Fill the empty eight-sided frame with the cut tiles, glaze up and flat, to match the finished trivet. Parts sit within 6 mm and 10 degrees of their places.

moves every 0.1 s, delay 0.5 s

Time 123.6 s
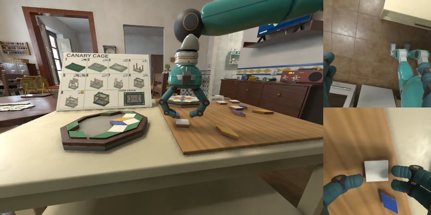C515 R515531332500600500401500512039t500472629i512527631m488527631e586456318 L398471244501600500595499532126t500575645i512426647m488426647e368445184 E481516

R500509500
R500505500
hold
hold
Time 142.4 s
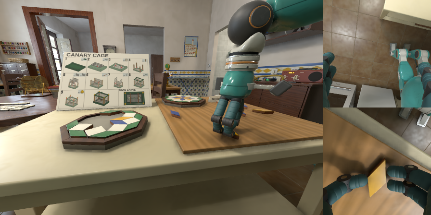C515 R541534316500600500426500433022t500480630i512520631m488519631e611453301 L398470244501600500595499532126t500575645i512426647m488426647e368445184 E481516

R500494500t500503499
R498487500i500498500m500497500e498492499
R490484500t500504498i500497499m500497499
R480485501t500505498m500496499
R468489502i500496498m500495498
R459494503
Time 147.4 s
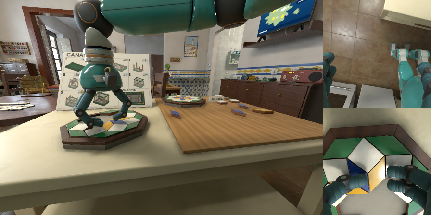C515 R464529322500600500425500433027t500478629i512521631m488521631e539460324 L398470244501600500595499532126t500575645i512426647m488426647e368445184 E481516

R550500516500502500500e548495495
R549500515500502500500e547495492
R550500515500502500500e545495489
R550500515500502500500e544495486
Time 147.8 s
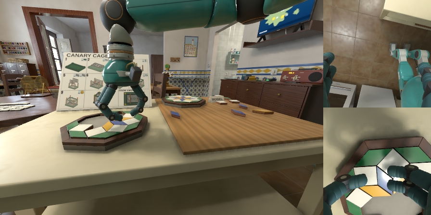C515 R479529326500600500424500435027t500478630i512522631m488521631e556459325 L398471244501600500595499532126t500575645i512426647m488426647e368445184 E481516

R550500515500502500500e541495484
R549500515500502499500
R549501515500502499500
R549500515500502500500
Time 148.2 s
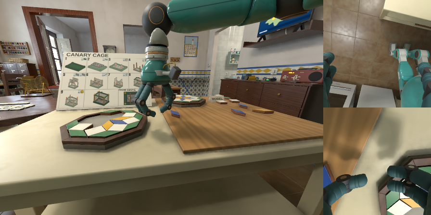C515 R498528332500600500423500437027t500478630i512522631m488521631e571457323 L398470244501600500595499532126t500575645i512426647m488426647e368445185 E481516

R550500515500502500500
R550500516500502500500
R549500516500502500500
R549500516e522493479
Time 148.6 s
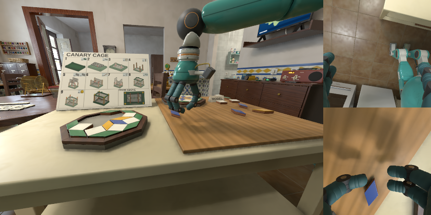C515 R522528339500600500420500439027t500478630i512522631m488521631e594455314 L398470244501600500595499532126t500575645i512426647m488426647e368445185 E481516

R547500514500502499500e518493481
R544501514e514494484
R538502512501502500500
R531502510501502500500
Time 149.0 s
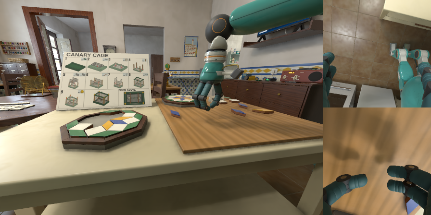C515 R544528346499600500419499442027t500478630i512522631m488521631e607453305 L398470244501600500595499532126t500575645i512426647m488426647e368445185 E481516

R523504507
R516505505500501500500
hold
R502501500
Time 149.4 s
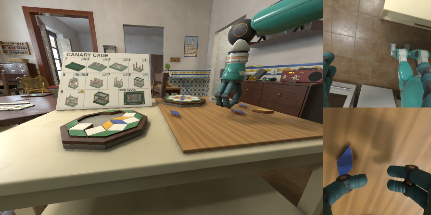C516 R568530356500600500417500444027t500478630i512522631m488521631e617453302 L402472250501600500595499532126t500575645i512426647m488426647e372447190 E481516

hold
R500500500
R500501500
R500505500
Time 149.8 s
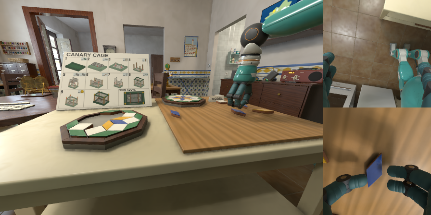C516 R577532359499600500416500446027t500478630i512522631m488521631e619453300 L402472250501600500595499532126t500575645i512426647m488426647e372447190 E481516

R500510499
R500510499
R500508500
R500505500
hold
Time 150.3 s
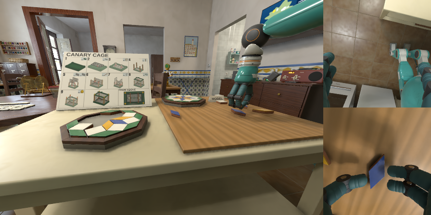C516 R577532359500600500416500446027t500478630i512522631m488521631e619453300 L402472250501600500595499532126t500575645i512426647m488426647e372447190 E481516

hold
Rt500504500i500495500m500495500
Rt500505500
Ri500495500m500495500
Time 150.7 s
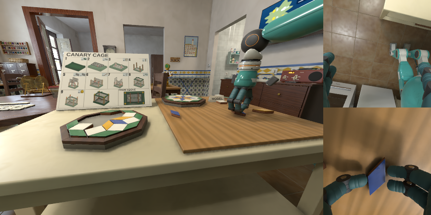C516 R577535359500600500416500446027t500478630i512522631m488521631e619454301 L402472250501600500595499532126t500575645i512426647m488426647e372447190 E481516

Rt500499500i500499500m500499500
Rt500500499i500498499m500498499
Rt500502498i500498498m500498498
R500500500
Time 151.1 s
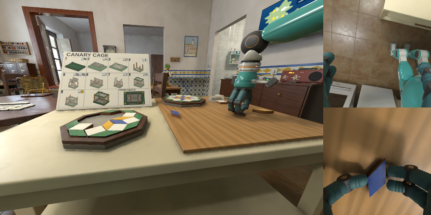C516 R577536359500600500416500446022t500480630i512519631m488519631e619454301 L402472250501600500595499532126t500575645i512426647m488426647e372447190 E481516

R500494500t500503499i500497499m500497499
R498487500500501500500t500504498m500496499
R489483497500502500500
R478484494500503500500t500505498i500496499
R466489490499505500500t500506497m500495498
R457494488499507500500
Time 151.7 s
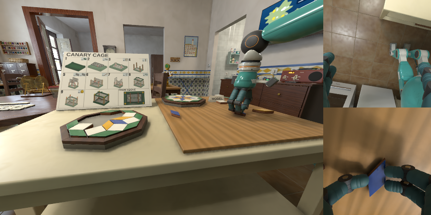C516 R577536359500600500416500446021t500480629i512518630m488518630e619454301 L402472250501600500595499532126t500575645i512426647m488426647e372447190 E481516

R451497486500507500500
R448499485500507500500e477501522
R446500485499508500500
R445500485499508500500
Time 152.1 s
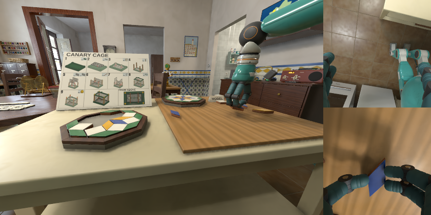C516 R571529357500600500414500449020t500480630i512517631m488517631e617453302 L402472250501600500595499532126t500575645i512426647m488426647e372447190 E481516

R445500485500508500500
R445500485500507500500
R446500484500507500500
R446500485500508501500e457501520
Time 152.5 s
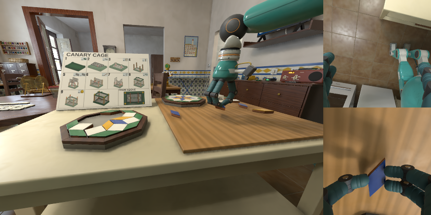C516 R549528351500600500409500458020t500480630i512517631m488518631e608454311 L402472250501600500595499532126t500575645i512426647m488426647e372447190 E481516

R446499485500508501500e454502518
R446500485500508500500e453503515 Le500500499
R446500484500508500500e452503512
R445499485500507501500
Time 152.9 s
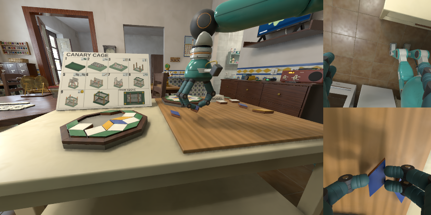C516 R525528345501600500405500469020t500480630i512517631m488518631e592457322 L402472250501600500595499532126t500575645i512426647m488426647e372447190 E481516

R446501484499507501500
R446500485500507500500
R448500486500507500500
R451501486500508501500e451500495
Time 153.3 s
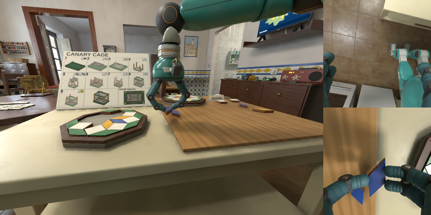C516 R502528338500600500402500480020t500480630i512518631m488518631e572457329 L402471250501600501595499532126t500575645i512426647m488426647e372446190 E481516

R459502488500508501500e459501494
R466503491500507500500e466503493
R476505494500506500500
R484504496501504501500
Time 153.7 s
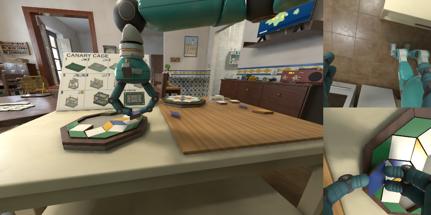C515 R474527327500600500400500491020t500480630i512518631m488518631e545459325 L398471244501600500595499532126t500575645i512426647m488426647e368445184 E481516

R493505497500502501500
hold
hold
hold
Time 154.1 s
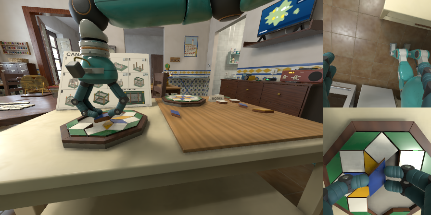C516 R461529327501600500400501502020t500480630i512518631m488518631e534460327 L402472250501600500595499532126t500575645i512426647m488426647e372447190 E481516

R500502501
R500504502500501500500
R500506501
R500507500
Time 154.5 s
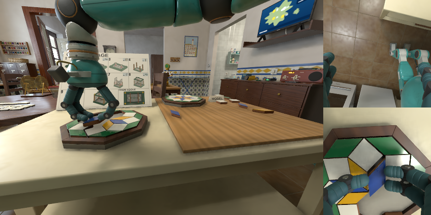C516 R459531326500600500400500505020t500480630i512518631m488518631e533462327 L402472250501600500595499532126t500575645i512426647m488426647e372447190 E481516

R500506499
R500505499500499500500
hold
hold
